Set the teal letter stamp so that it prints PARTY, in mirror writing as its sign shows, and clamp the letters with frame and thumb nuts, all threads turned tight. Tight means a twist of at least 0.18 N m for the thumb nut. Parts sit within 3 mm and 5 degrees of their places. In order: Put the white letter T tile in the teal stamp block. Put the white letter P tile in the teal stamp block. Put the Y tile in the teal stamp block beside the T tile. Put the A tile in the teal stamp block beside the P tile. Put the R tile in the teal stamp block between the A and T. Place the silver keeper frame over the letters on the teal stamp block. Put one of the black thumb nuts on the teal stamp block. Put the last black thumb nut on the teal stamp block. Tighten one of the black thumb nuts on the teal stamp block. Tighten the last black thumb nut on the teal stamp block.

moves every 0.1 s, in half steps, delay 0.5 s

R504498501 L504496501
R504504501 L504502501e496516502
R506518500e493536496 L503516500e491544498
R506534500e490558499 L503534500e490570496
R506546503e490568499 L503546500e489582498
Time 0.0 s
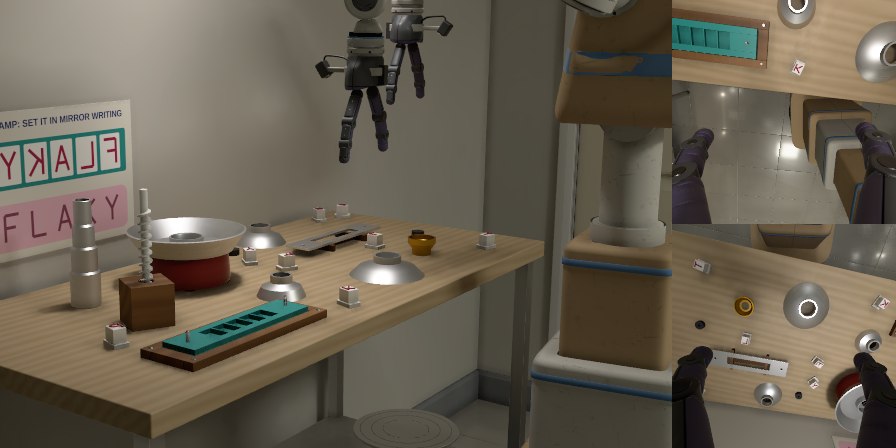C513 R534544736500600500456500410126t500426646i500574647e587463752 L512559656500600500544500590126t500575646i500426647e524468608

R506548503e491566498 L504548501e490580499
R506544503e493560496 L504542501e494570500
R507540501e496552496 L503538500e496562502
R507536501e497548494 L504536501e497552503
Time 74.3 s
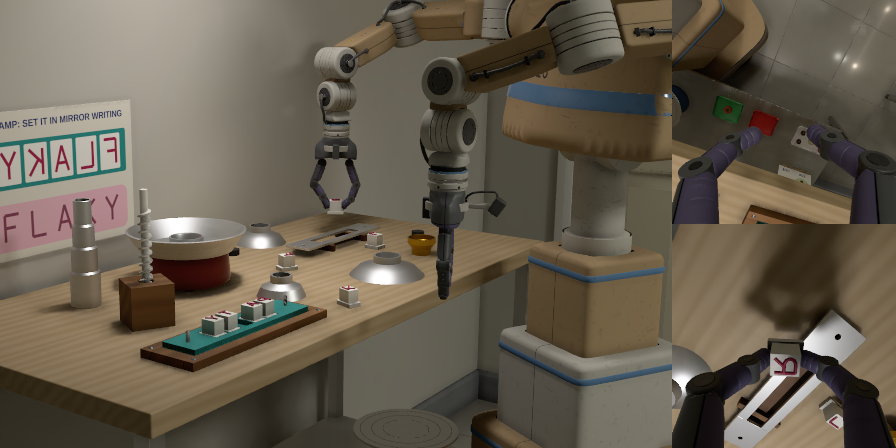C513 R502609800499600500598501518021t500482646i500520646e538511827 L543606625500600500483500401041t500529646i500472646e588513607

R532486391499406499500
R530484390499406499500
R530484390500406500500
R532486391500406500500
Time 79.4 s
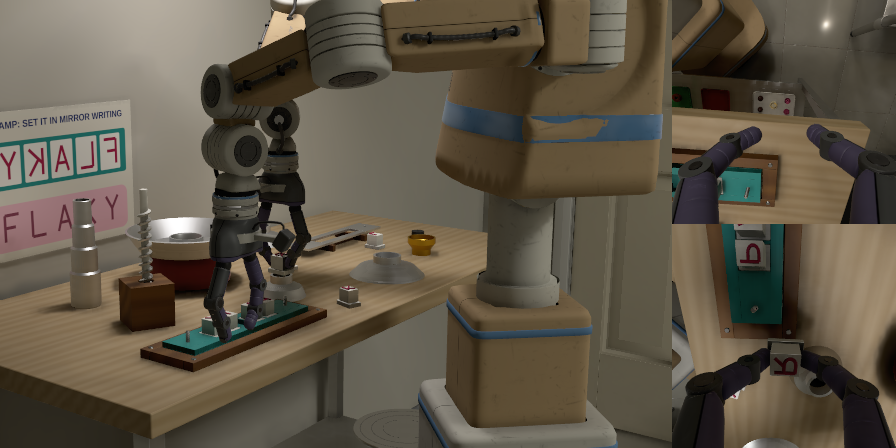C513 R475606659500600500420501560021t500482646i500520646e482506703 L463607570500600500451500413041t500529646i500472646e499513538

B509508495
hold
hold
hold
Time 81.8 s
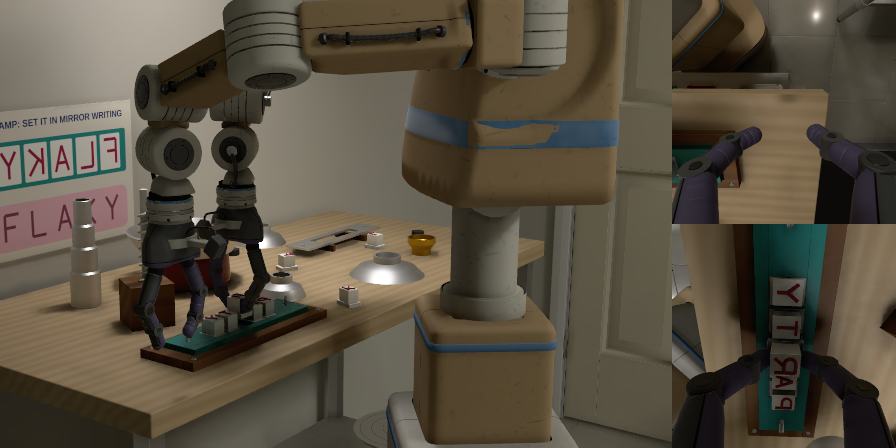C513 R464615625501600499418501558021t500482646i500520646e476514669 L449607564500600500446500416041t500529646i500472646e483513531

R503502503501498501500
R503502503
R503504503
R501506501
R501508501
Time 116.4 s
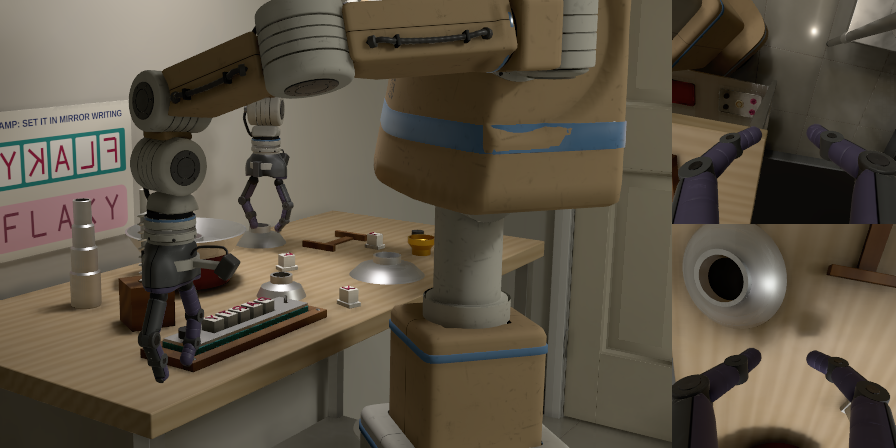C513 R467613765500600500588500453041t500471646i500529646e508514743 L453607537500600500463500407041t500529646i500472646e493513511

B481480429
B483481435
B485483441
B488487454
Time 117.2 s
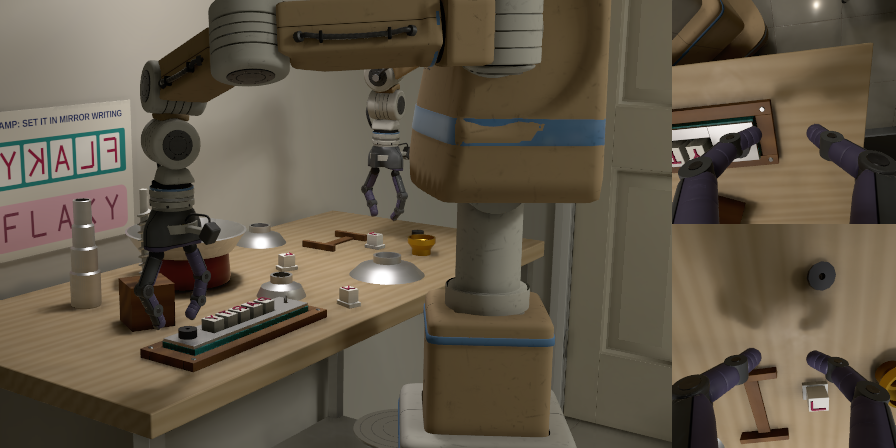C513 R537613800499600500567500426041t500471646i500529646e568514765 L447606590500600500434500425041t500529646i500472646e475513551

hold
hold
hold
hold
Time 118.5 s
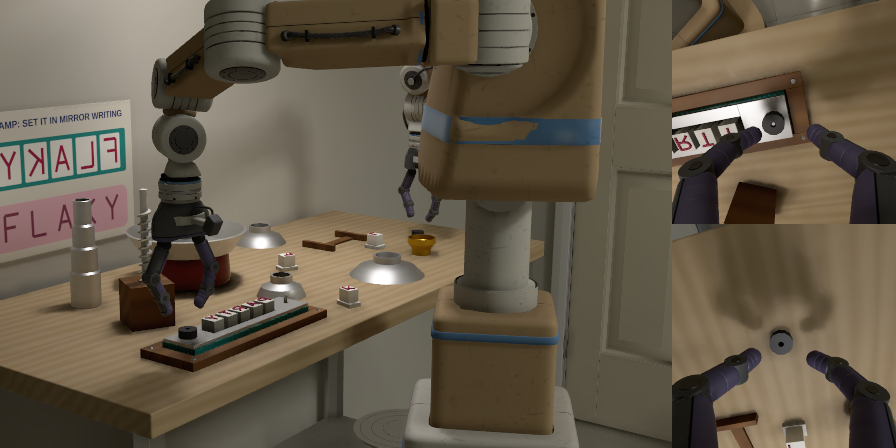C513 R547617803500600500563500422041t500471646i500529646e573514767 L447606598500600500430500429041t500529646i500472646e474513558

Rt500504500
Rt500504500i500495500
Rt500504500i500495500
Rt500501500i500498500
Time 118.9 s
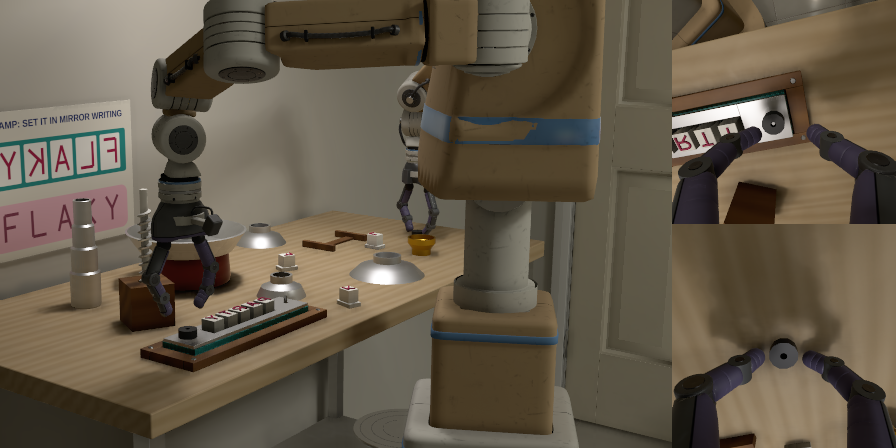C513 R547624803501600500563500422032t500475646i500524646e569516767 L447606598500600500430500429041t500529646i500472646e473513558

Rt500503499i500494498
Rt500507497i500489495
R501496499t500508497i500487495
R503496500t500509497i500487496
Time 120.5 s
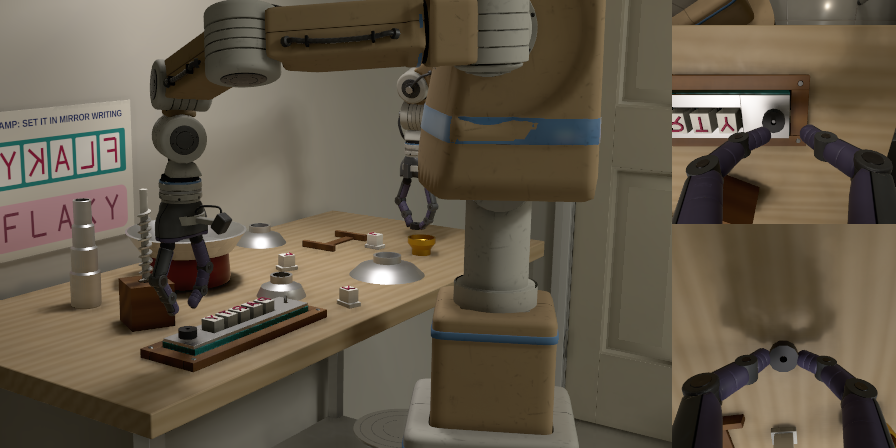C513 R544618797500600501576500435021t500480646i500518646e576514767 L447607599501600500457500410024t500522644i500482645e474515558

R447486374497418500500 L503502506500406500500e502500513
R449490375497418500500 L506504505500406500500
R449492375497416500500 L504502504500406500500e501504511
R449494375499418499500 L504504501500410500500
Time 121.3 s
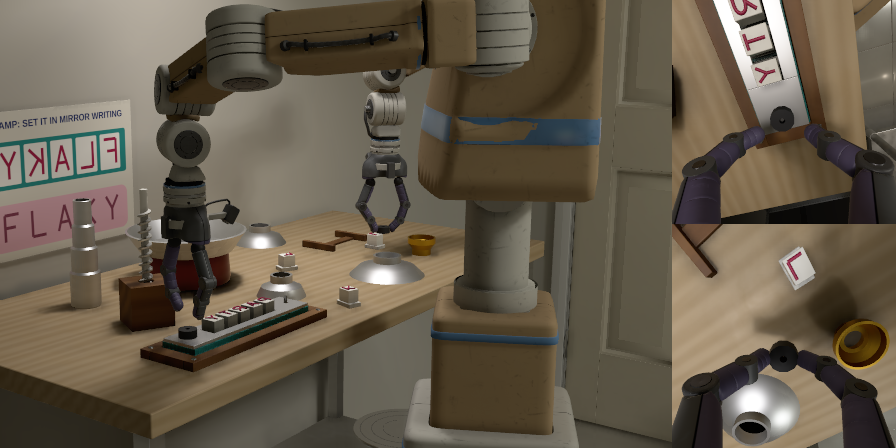C513 R523611748500600500590500545021t500480646i500518646e564513767 L448609602501600500578499437036t500527646i500474647e474516561

R449498375500416500500 L504508498500478500500
R449496375500418500500
R451494375499420499500
R450492376497418500500
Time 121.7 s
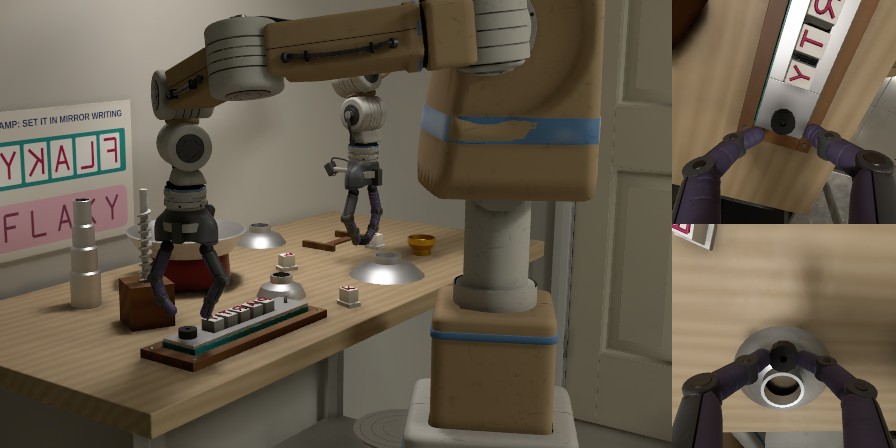C513 R511612723500600500549500587021t500480646i500518646e538515761 L448610602500600500599500485036t500527646i500474647e474520561

R451492375499418501500
R450492376499420501500
R451490375500418500500
R455492383500422500500e461486376
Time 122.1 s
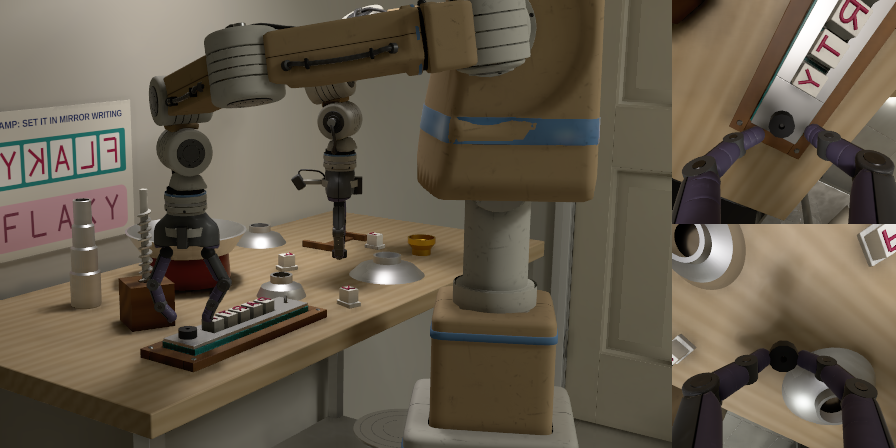C513 R500612697501600500491500600021t500480646i500518646e512516741 L448612602500600500600500495036t500527646i500474647e474521561

R459494390499428501500 L503498500
R467500411499440501500
R474506430499452501500
R484512458499468501500
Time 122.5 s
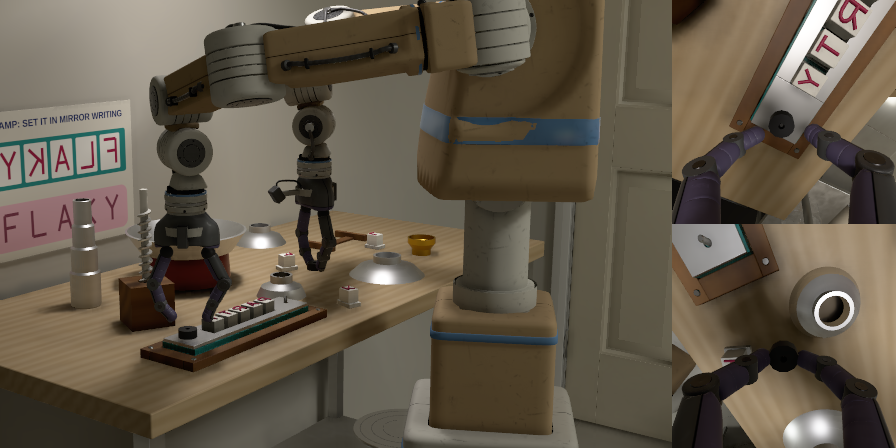C513 R490610671501600501437500578021t500480646i500518646e498516717 L448611602500600500600500495036t500527646i500474647e474521561

R492516479499482501500
R500512494
R503504500499498501500
hold
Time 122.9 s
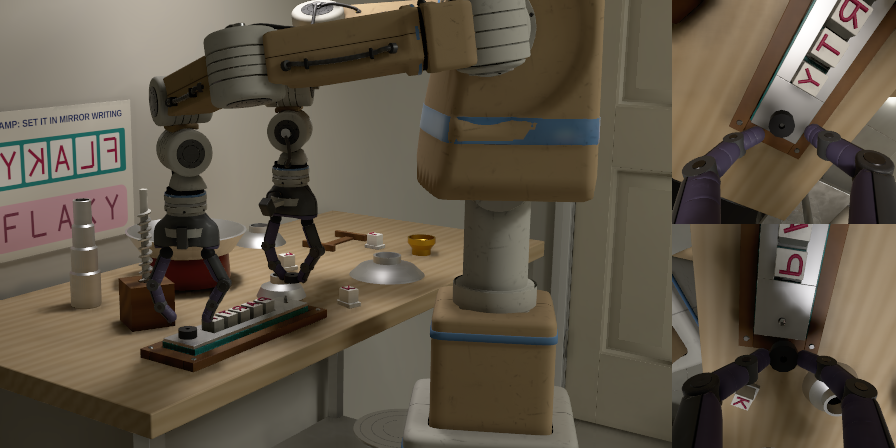C513 R482611652501600501410500543021t500480646i500518646e495514695 L448612602500600500600500495036t500527646i500474647e475521561

hold
hold
hold
R504498504
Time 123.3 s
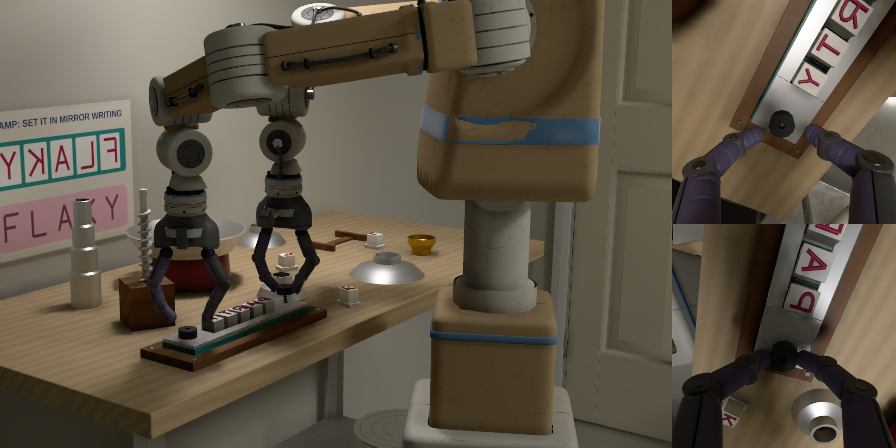C513 R481614649500600501406500535021t500480646i500518646e495515692 L448612602500600500600500495036t500527646i500474647e475521561

L503496503
hold
hold
hold
L503500500
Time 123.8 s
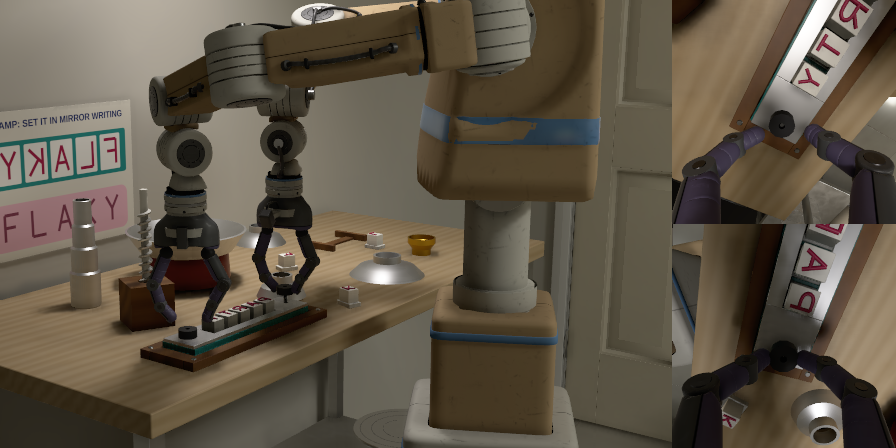C513 R481614649500600500406500535021t500480646i500518646e495515692 L448612602500600500600500495036t500527646i500474647e475521561

L501504499499498501500
R503500500 L503508497
L501508499
R501500501 L501508499
R501502501 L503506500
R503506500 L503506500
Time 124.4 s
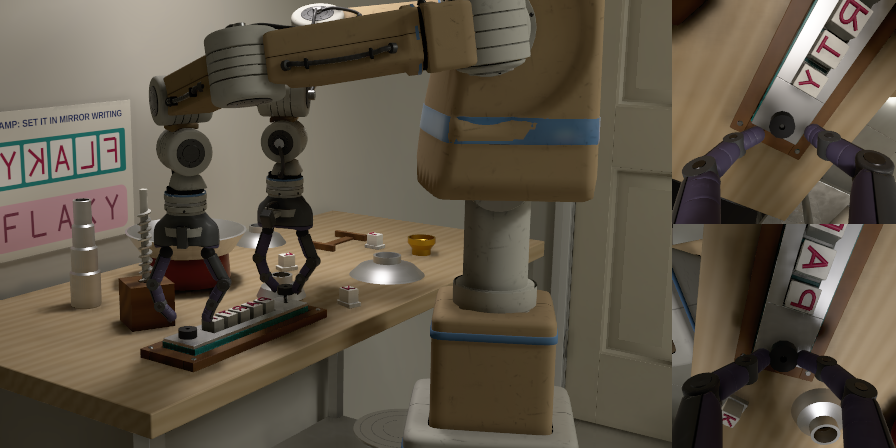C513 R481614649500600500406500535021t500480646i500518646e495516692 L448612603500600500600500495036t500527646i500474647e475521562

R503506500 L503506500
R501506501 L503506500
R501508501 L503508500
R503506503 L503506500
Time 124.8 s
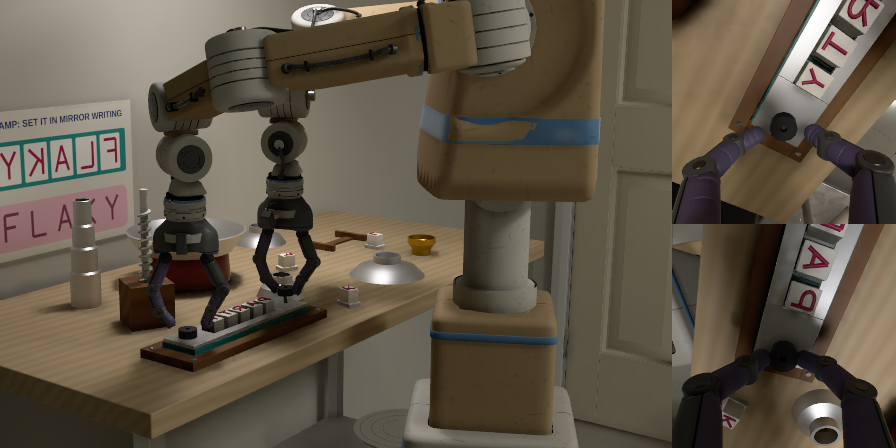C513 R481614649500600500406500535021t500480646i500518646e495516692 L448614602500600500600500496036t500527646i500474647e475523562

R504502501
hold
R503500500
hold
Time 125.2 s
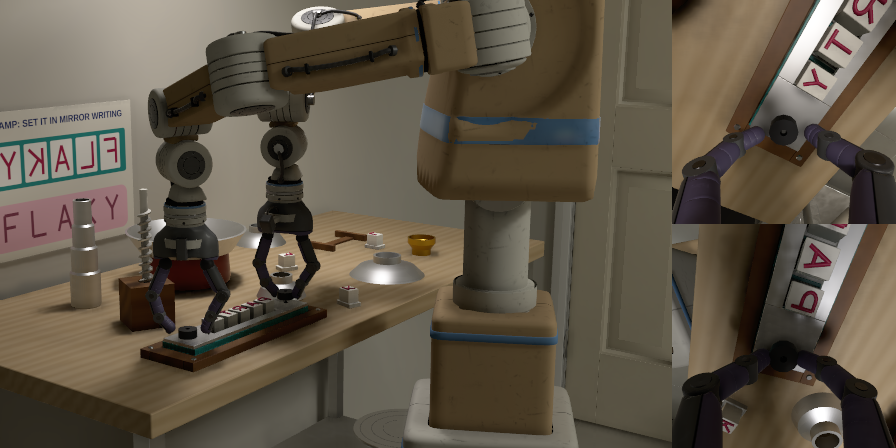C513 R481616649500600500406500535021t500480646i500518646e495517692 L448616602500600500600500496036t500527646i500474647e475524563

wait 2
Lt500495500i500505500
hold
Lt500495500i500505500
Lt500495500i500505500
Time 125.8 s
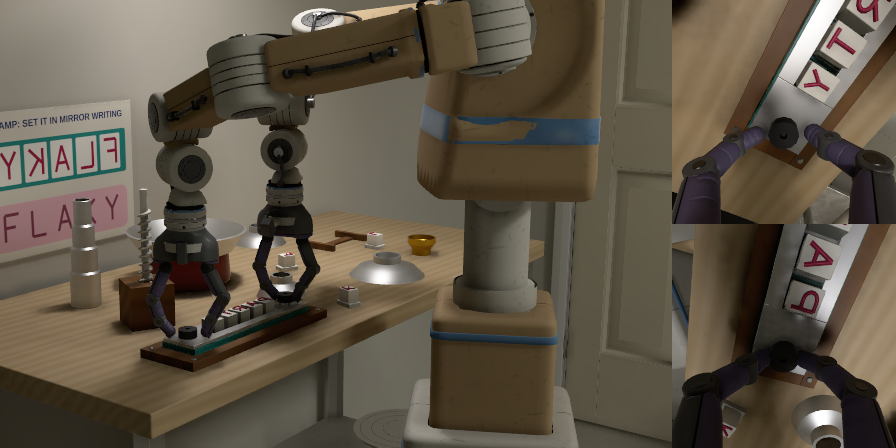C513 R481617649500600500406500535021t500481646i500518646e495518692 L448617602500600500600500496036t500527646i500474647e475524563

Lt500495500i500505500
Lt500497499i500505498
Lt500489495i500517493
Lt500482492i500528487
Lt500479490i500531484
Lt500479491i500531485
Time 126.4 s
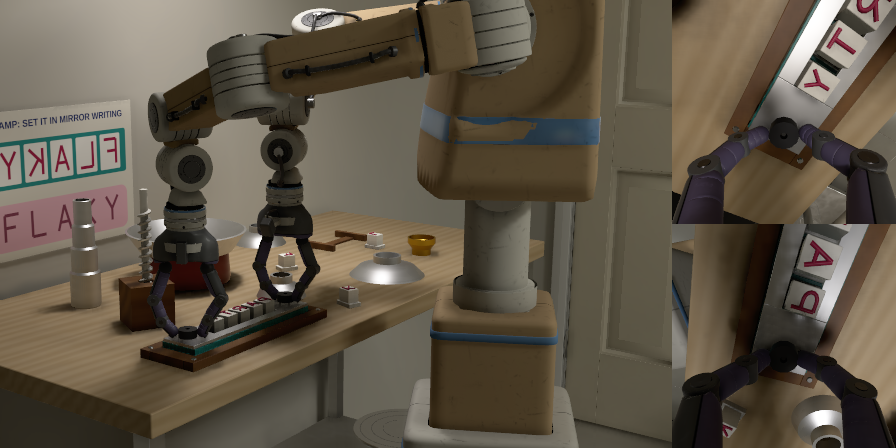C513 R481617649500600500406500535021t500481646i500518646e495518692 L448617602500600500600500496024t500520646i500480647e475524563

hold
hold
hold
hold
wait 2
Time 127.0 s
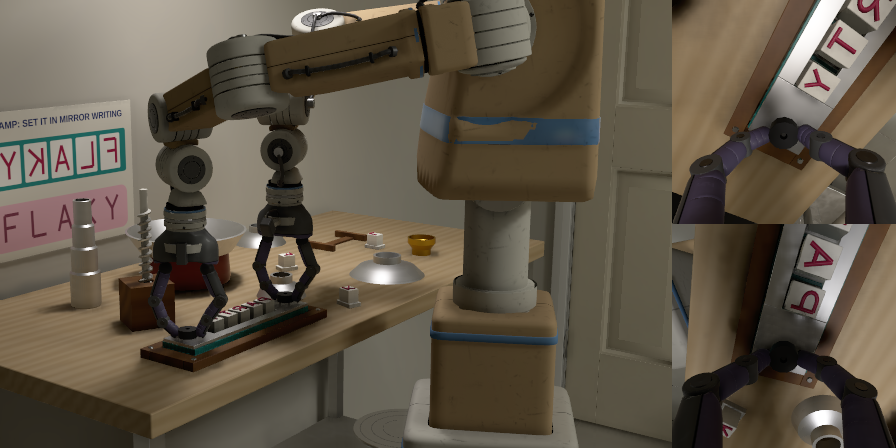C513 R481617649500600500406500535021t500481646i500518646e495518692 L448617602500600500600500496021t500519645i500481646e475525563

R503498500499542501500t500511496i500485495 L503494500500544500500e499484504
R503498500499586501500t500518493i500475489 L504494501500588500500
R503500500500606500500t500521491i500470486 L504494501500608500500
R501500501500608500500 L504494501500608500500
R501498501500610500500 L506494500500610500500e498474511
R501498501500610500500e503512503 L504494501500612500500
R501500501500608500500e501504499 L504494501500610500500
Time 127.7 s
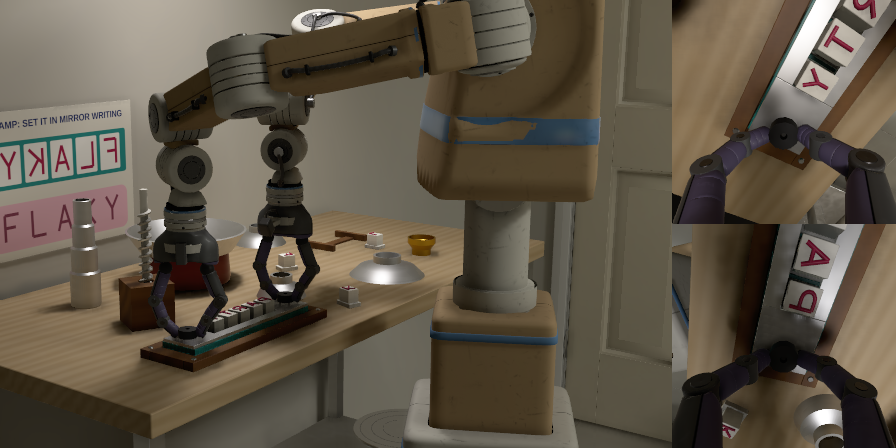C513 R481617649500600500415500553021t500481645i500518646e495520693 L448617602500600500597500475021t500519645i500481646e475522563

R501498501500608500500e500500497 L503494500500608500500
R501498501500608500500 L504496498500608500500e500490508
R501498501500606500500e501502499 L503494500500608500500e500498503
R501498501501608501500e498496496 L503496500500610500500e501508501
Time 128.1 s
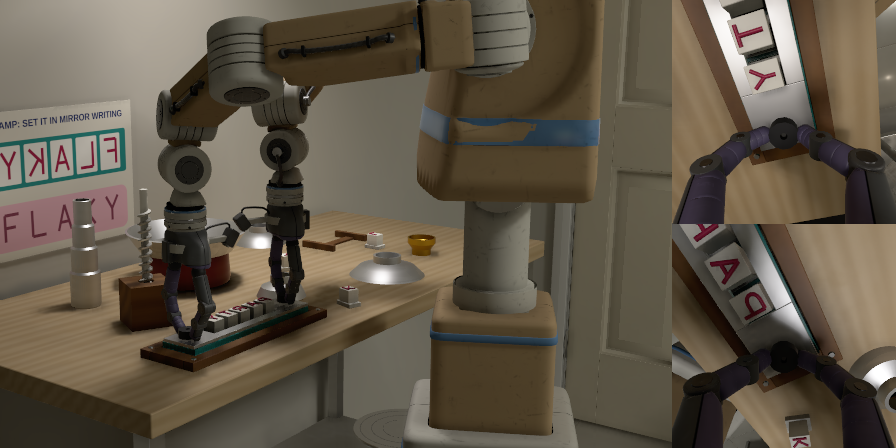C513 R481617649500600500486500599020t500481645i500518646e496524694 L448617602500600500542500409021t500519645i500481646e474517564

R501498501501608501500e500498497 L503494500500608500500
R503498500500606500500e498498496 L503496500500608500500e503502506
R504500501500606500500 L503496500500608500500e503504503
R504498501500608500500e500502500 L503496500500610500500e502506504
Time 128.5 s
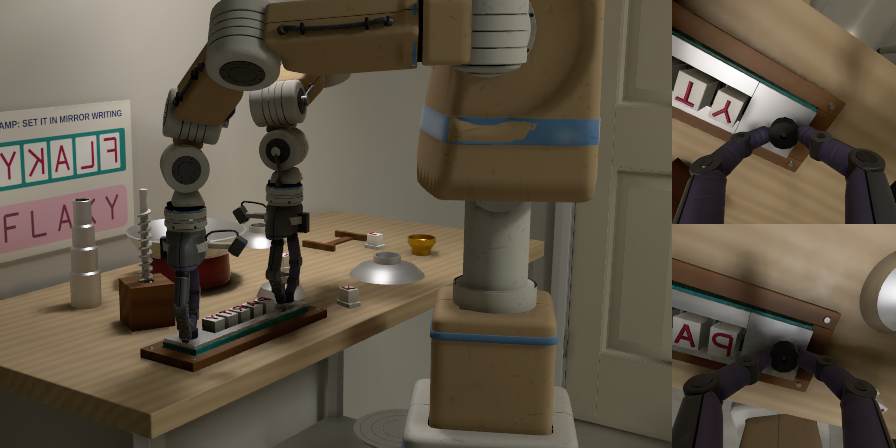C513 R481617649501600500552500586020t500482645i500518646e496525695 L448617602500600500475500403021t500519645i500481646e474514566

R504498501500610500500e500500500 L503494500500612500500
R503498503500610500500e500498497 L503494500500610500500e500500506
R503498503500610500500e500500497 L503494500500610500500e502504504
R504498501500606500500e501502499 L501496499501608501500e499504501
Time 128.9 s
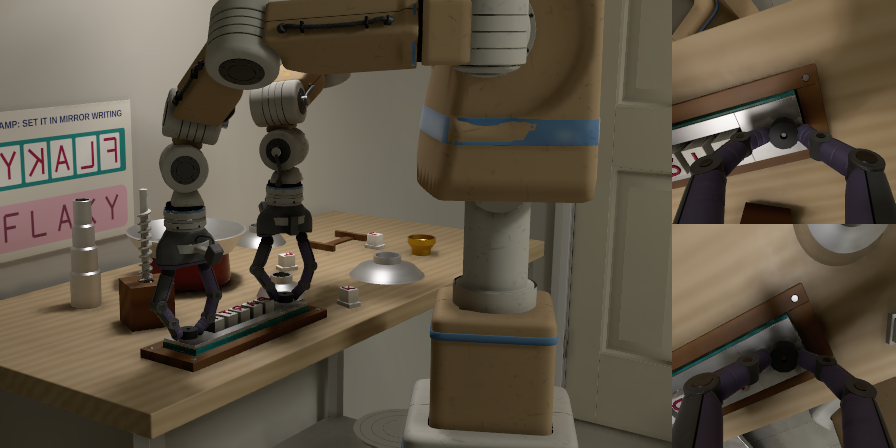C513 R481617649500600500597500526020t500482645i500518646e496524694 L448617602501600500414501449021t500519645i500481646e474515566

R504498501500606500500e501502499 L501496499501608501500e499502501
R504498501500606500500e500504500 L501494499500608500500e502504504
R503498503500608500500e500500497 L503494500499610501500e500502506
R503500503500610500500e501500499 L503494500499612501500e500502506
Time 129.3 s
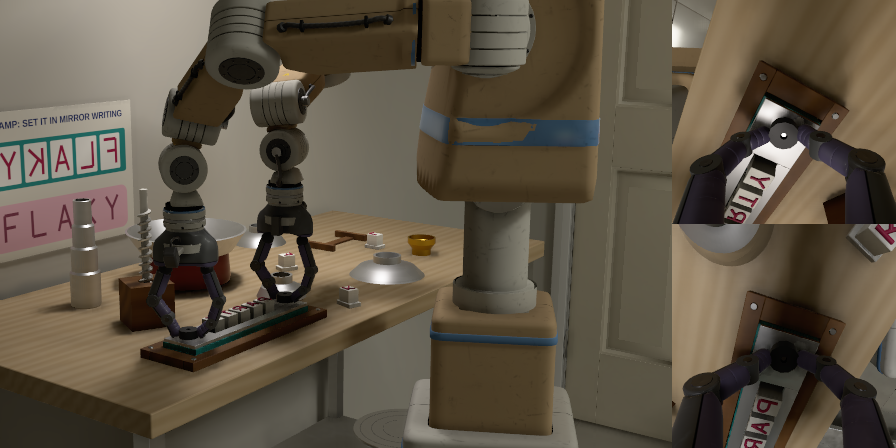C513 R481617649500600500581500441020t500482645i500518646e496524694 L448617602501600500407501536021t500519645i500481646e474514566

R503498503500610500500e500500497 L503494500500612500500e500502506
R504498501500608500500e500500497 L501496499500608500500e500502506
R503498500500608500500e500502497 L500496500500610500500e502500507
R503498500500608500500e500502497 L501494501500610500500
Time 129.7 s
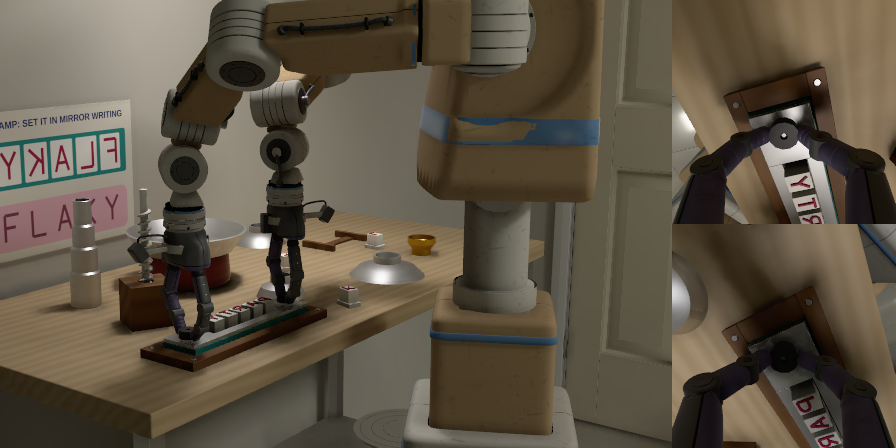C513 R481617649500600500527500404020t500482645i500518646e496525695 L448617602501600500450501586021t500519645i500481646e474514566

R504498501500608500500e500504497 L503494500500602500500
R503498500500608500500 L503494500500566500500
R503500500500602500500 L503494500500528500500
R501498501500564500500
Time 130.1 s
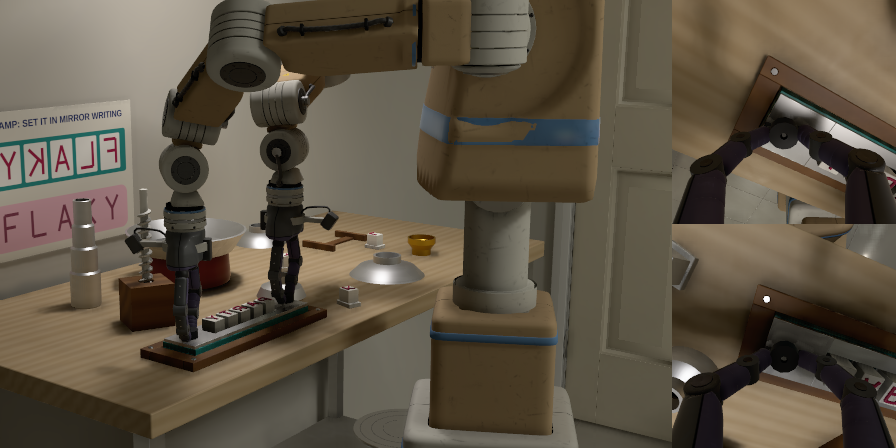C513 R481617649500600500443500418020t500482645i500518646e496524694 L448617602500600499536500593021t500519645i500482646e474514567

R501498501
hold
hold
R501498501500500500500t500511496i500484494 Lt500489496i500516494
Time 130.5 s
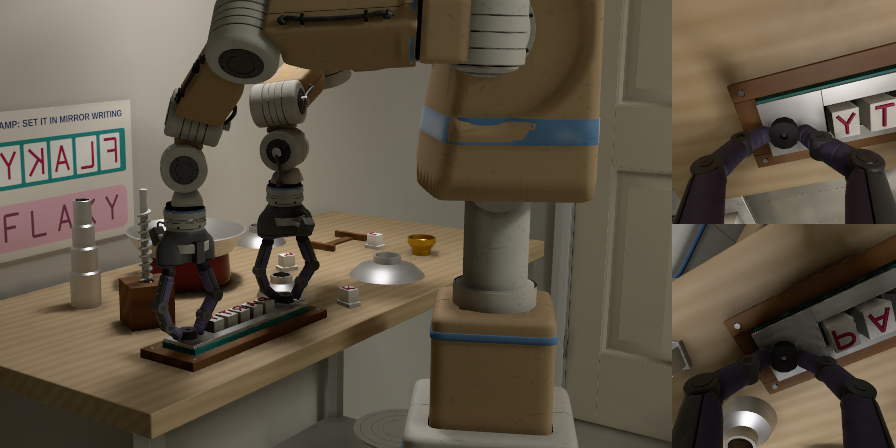C513 R481617649500600500402500480020t500482645i500518646e497527695 L448617602500600499576500565021t500519645i500482646e475512569

Rt500499500i500499500 Lt500499500i500501500
Rt500498500i500502500 Lt500502500i500498500
Rt500496500i500504500 Lt500504500i500496500
R504500501i500504500
hold
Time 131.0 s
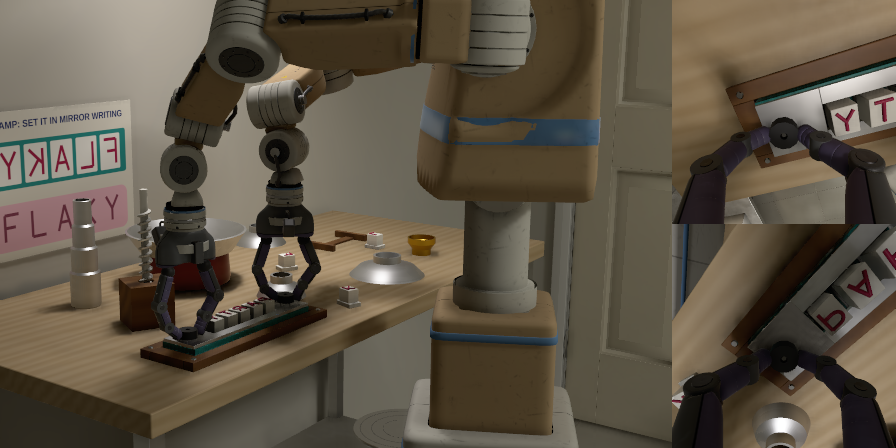C513 R481617649500600500400500491022t500480646i500518646e497528695 L448617602500600499576500565024t500520646i500480647e475512569

Ri500503500
Lt500501500i500499500
R503492500500476500500 L503494500501476501500i500499500
R501484501500434500500 L503486500501434501500i500499500
R501482501499402501500t500499500e491468495 L504484498500404500500
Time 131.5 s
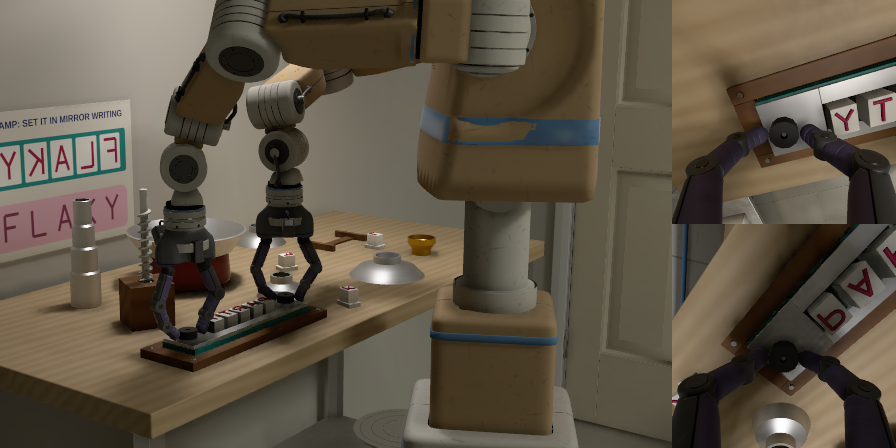C513 R481618649501600500400501491029t500476646i500522646e497528695 L448617602500600499576500565030t500524646i500477646e475512568

R501488501499390501500e491462492 L504490498499394499500
R503496500500388500500e495470490 L506496500499392499500
R503498500500388500500 L503496500500392500500
R501496501500388500500 L503498500499392501500
R503496500500390500500 L503498500499392501500
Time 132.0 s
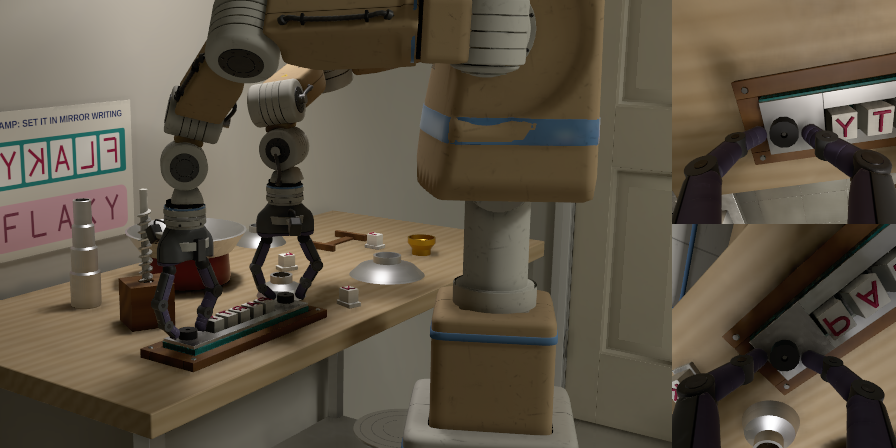C513 R481616649500600500408500461031t500476646i500524646e496524695 L448615602500600500553500585032t500524646i500476647e474513566

R501496501500390500500 L504496501500392500500
R503498500500390500500e499472486 L503496500500392500500
R503498500500388500500 L503498500500392500500
R501496501500390500500 L503498500500394500500
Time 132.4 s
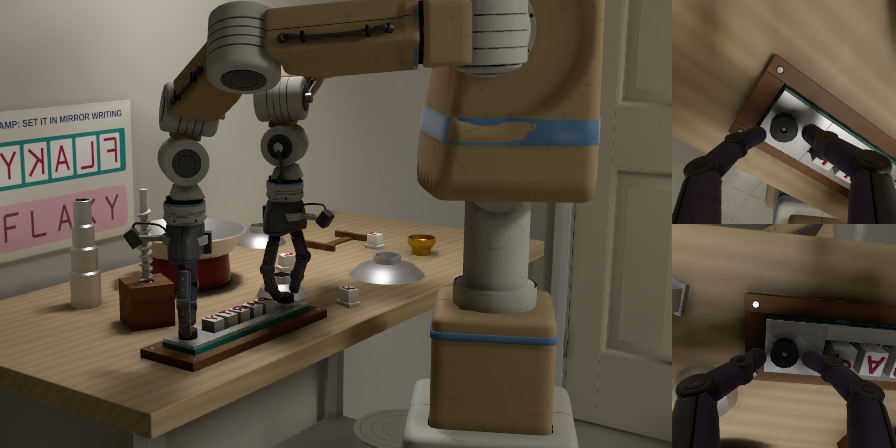C513 R481615649500600500475500403032t500476646i500524646e495518693 L448615602500600500468500595032t500524646i500476647e474517564

R501496501500388500500 L504498498500392500500
R504498501500388500500e501488493 L504496501500392500500e502510504
R503498503500388500500e500500500 L504496501500392500500e500502506
R501498501500388500500e500508503 L504496501500392500500
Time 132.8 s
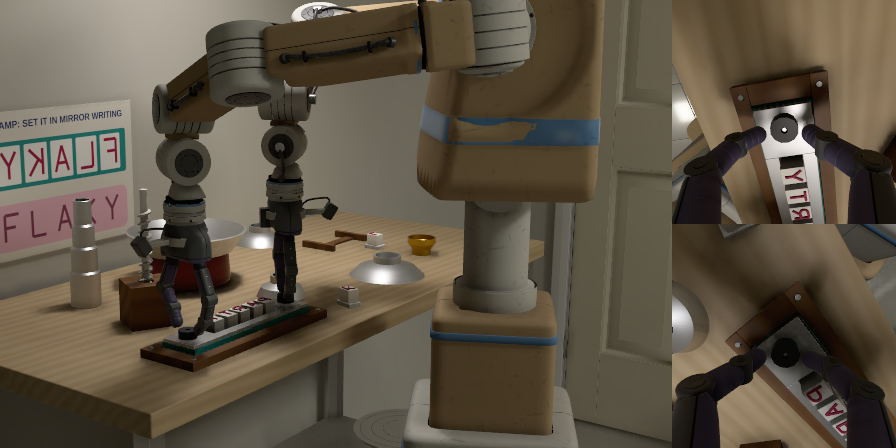C513 R481615649500600500544500410032t500476646i500524646e495513690 L448615602501600500415500552032t500524646i500476647e475522562

R501498501500388500500 L503498500500390500500e500500503
R503498500500386500500e501500499 L503498500500390500500
R503496500500386500500e500504503 L503496500500390500500e499496507
R501496501500386500500e500506506 L504498498500390500500e499494507
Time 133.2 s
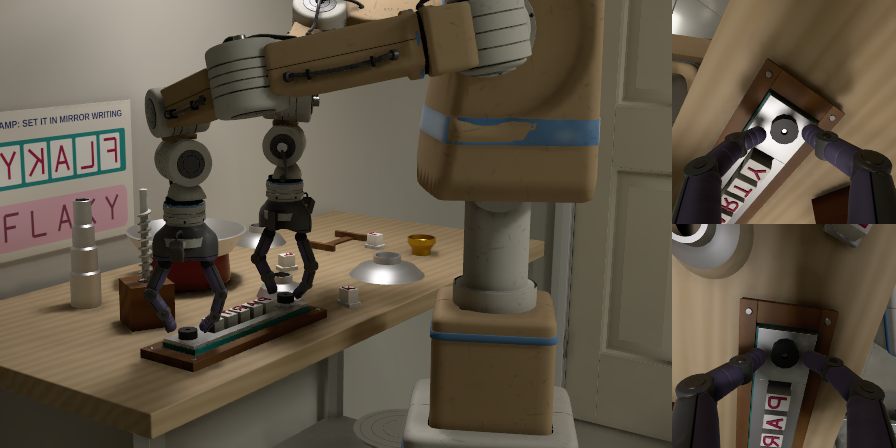C513 R481615649500600500595500469032t500476646i500524646e495510689 L448615602500600501403500478032t500525646i500476647e475524561

R501496501499388501500e500500503 L501496501500392500500
R504500501500386500500e500502500 L503496500500390500500e502502504
R503498500500388500500e500502500 L503496500500390500500e500500506
R503498500500388500500e500500497 L503496500500390500500e500500506
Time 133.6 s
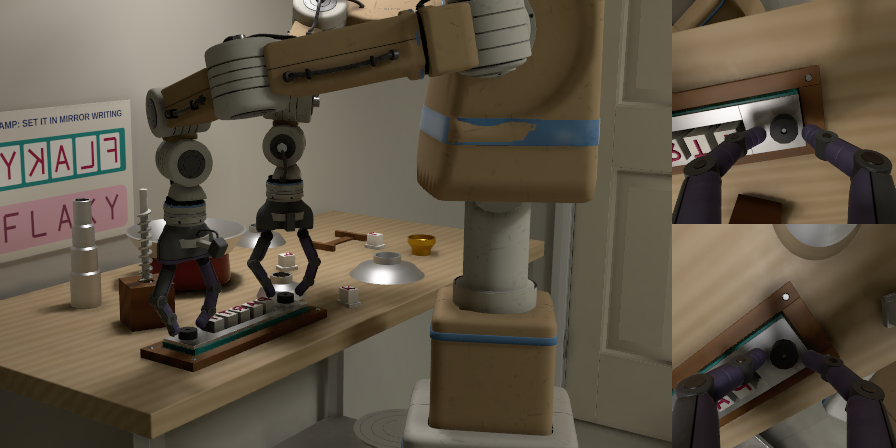C513 R481615649500600500588500548032t500476646i500524646e495510689 L448615602500600501447500415032t500525646i500476647e475525561

R501498501500390500500e500502500 L503498500500392500500e500502508
R501502501500388500500e500506497 L504502501500392500500
R501506501500388500500e500506497 L504506501500392500500e503506508
R503506500500388500500 L504506501500392500500
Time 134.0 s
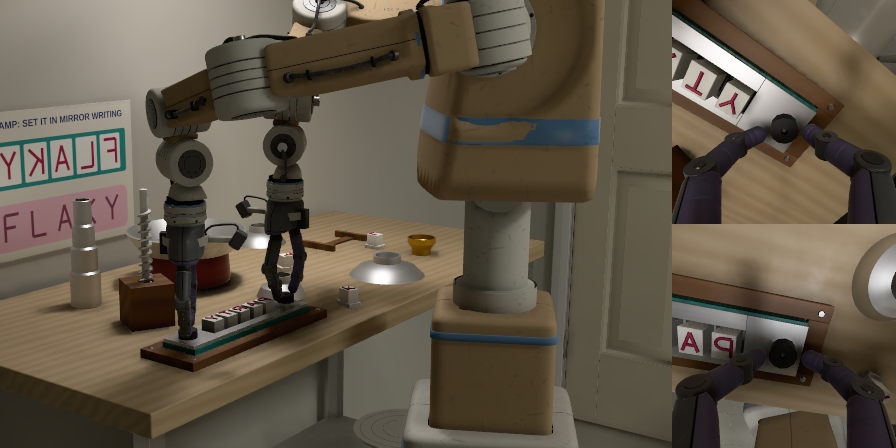C513 R481615649500600500525500597032t500476646i500524646e495510689 L448615602499600500523500403032t500525646i500476647e475524561

R503502500500414500500t500504500i500495500 L503502500500416500500t500496500i500505500
R503498500500454500500 L504498498500456500500
Rt500504500 Lt500496500i500505500
Rt500501500i500495500 Lt500496500i500502500
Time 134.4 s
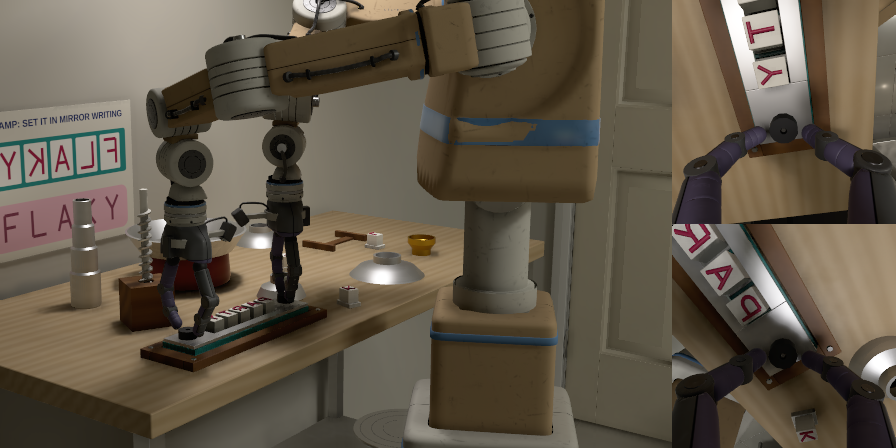C513 R481616649500600500447500585032t500476646i500524646e495511688 L448616602500600500585500448032t500525646i500476647e475525562

Rt500503499i500495498 Lt500500501
Rt500511496i500483494 Lt500493498i500513496
Rt500519492i500473487 Lt500485494i500524490
Rt500521491i500471486 Lt500479490i500532484
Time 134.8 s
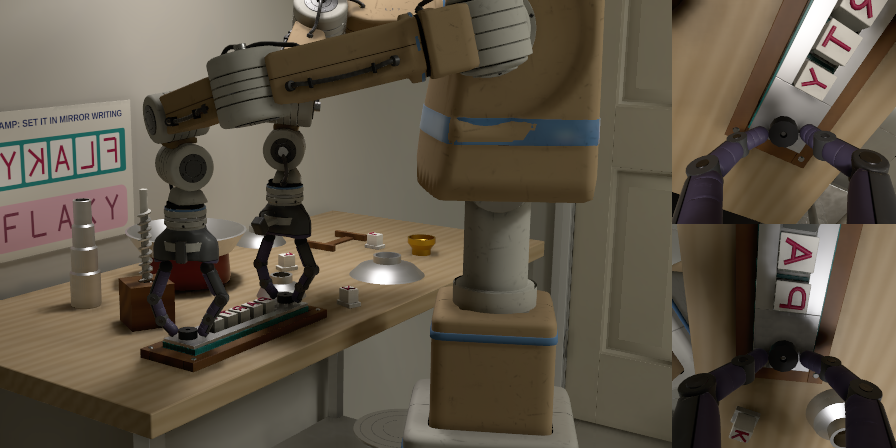C513 R481617649500600500413500549025t500479646i500520647e495509686 L448617602500600500600500494025t500521646i500479647e476527562

Rt500521491i500471485
Ri500471486 Lt500479491i500531485
hold
hold
R503496503500542500500 L503496500500542500500
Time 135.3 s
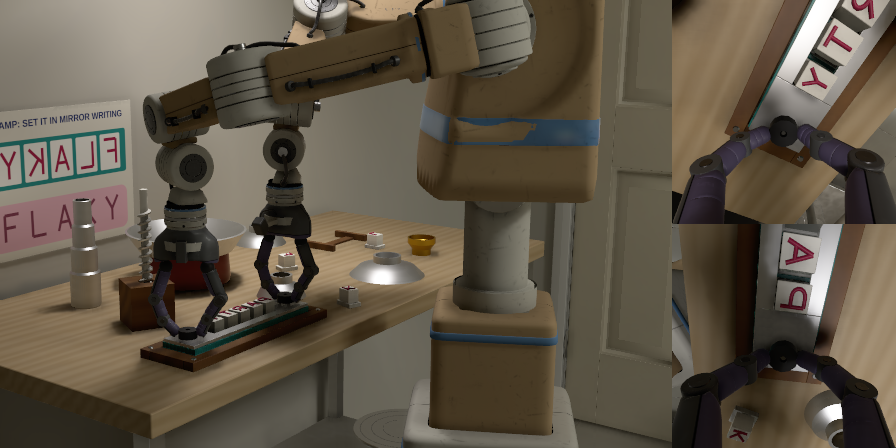C513 R481617649500600500413500550021t500480645i500518646e495509686 L448617602500600500600500493021t500519646i500481646e476527562

R503496503500586500500 L503496500500586500500e496480507
R501496501499610501500 L504496501500608500500
R501496501499610501500 L504496501500608500500
R501496501500608500500 L503496500500606500500
R503498500500608500500 L503496500500606500500
